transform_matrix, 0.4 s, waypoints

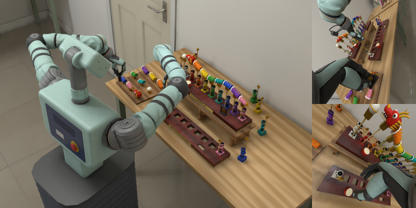R 535 14 180, -37 7 -93, 76 -55 -35, 40, tips 13 13 104, 20 65 105, 6 66 105. L 419 256 203, -2 3 -100, -70 71 3, 0, tips 13 -31 104, 19 -45 105, 4 -42 105. Base. Camera -557 -958 1381, 53 52 -67, 69 -73 -2
right matrix: 0.534 0.760 -0.370 0.535 0.832 -0.550 0.070 0.014 -0.150 -0.345 -0.927 0.180; gripper: 0.040; thumb: 0.013 0.013 0.104; index: 0.020 0.065 0.105; middle: 0.006 0.066 0.105
left matrix: -0.712 -0.702 -0.021 0.419 -0.702 0.712 0.028 0.256 -0.005 0.035 -0.999 0.203; gripper: 0.000; thumb: 0.013 -0.031 0.104; index: 0.019 -0.045 0.105; middle: 0.004 -0.042 0.105
base: 0.000 0.000 0.000

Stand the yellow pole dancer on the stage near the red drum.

right matrix: 0.534 0.761 -0.369 0.534 0.832 -0.550 0.070 0.014 -0.150 -0.344 -0.927 0.180; thumb: 0.013 0.013 0.105; index: 0.020 0.064 0.105
left matrix: -0.712 -0.702 -0.021 0.419 -0.702 0.711 0.028 0.256 -0.005 0.034 -0.999 0.203; thumb: 0.013 -0.041 0.101; index: 0.019 -0.040 0.103; middle: 0.004 -0.036 0.102
base: 0.016 -0.123 0.213
